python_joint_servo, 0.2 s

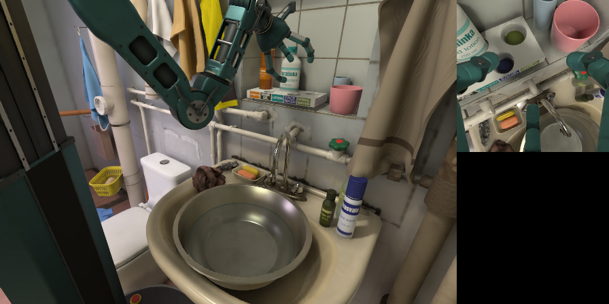R joints -26 28 125 28 -86 125, 543 272 521, 67 23 -70, -1 -95 -33, 84, tips 0 -50 152, 44 25 152, -44 25 153. Torso joints 781. Base. Camera 331 -455 577, 1 91 -42, 100 -2 -1
arm.servo_j([-0.458, 0.494, 2.177, 0.496, -1.494, 2.180])
arm.gripper.move(0.084)
arm.move_thumb(0.000, -0.050, 0.152)
arm.move_index(0.044, 0.025, 0.152)
arm.move_middle(-0.044, 0.025, 0.153)
torso.move(0.781)
base.move(0.000, 0.000, 0.000)

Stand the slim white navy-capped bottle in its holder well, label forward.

arm.servo_j([-0.354, 0.310, 2.223, 0.598, -1.343, 1.963])
arm.move_thumb(0.000, -0.051, 0.152)
